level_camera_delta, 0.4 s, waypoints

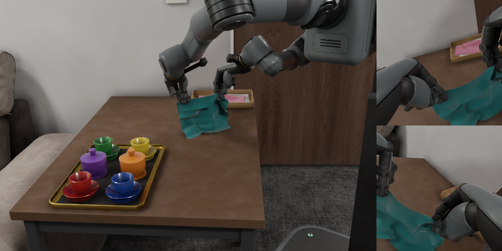R 93 457 1379, -28 96 -2, -41 -10 90, 0, tips 18 41 123, 24 55 123, 6 48 125, -14 43 56. L -29 457 1331, 22 96 17, 29 11 -95, 0, tips 12 -50 122, 23 -46 123, 6 -64 122, -14 -43 56. Base. Camera 584, -2 38 92, 100 4 0

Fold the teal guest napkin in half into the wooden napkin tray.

R501459500t502523490i499493497m500487493r500500500 L500459500t508480491i499510495m500502499r500500500 B500500500
